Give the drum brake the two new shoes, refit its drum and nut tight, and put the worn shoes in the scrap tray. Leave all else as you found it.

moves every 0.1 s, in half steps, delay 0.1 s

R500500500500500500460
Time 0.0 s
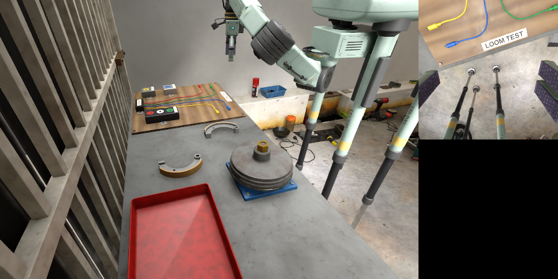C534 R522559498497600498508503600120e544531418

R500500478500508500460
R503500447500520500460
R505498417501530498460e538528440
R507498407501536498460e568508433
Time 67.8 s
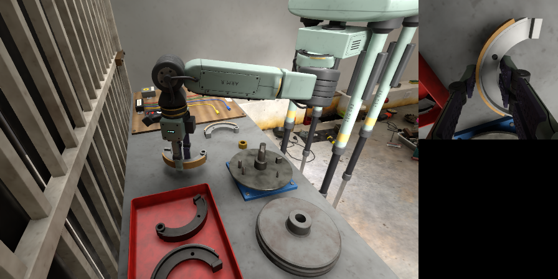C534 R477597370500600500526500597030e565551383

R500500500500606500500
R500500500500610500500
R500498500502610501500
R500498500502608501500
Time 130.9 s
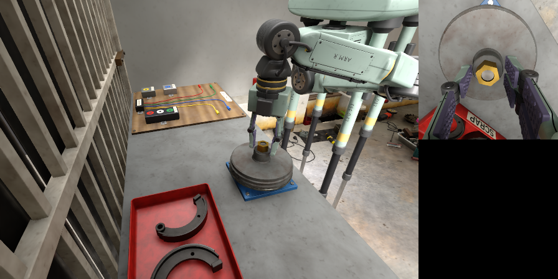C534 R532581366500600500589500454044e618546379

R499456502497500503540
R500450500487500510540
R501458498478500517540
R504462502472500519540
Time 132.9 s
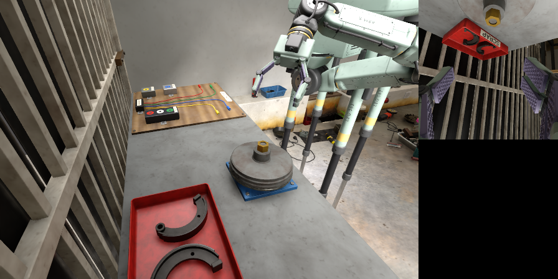C534 R539552376456564437586510450090e648543394

hold
hold
hold
hold
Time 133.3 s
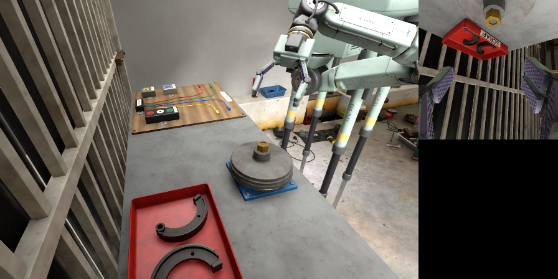C534 R539552376456564437586510450090e648543394

hold
hold
hold
hold
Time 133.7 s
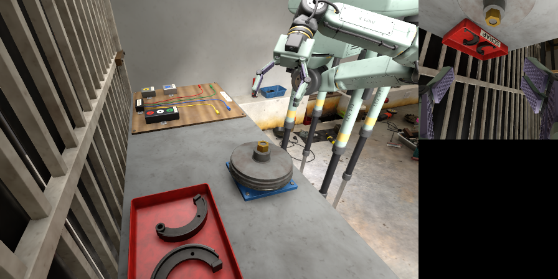C534 R539552376456564437586510450090e648543394

done
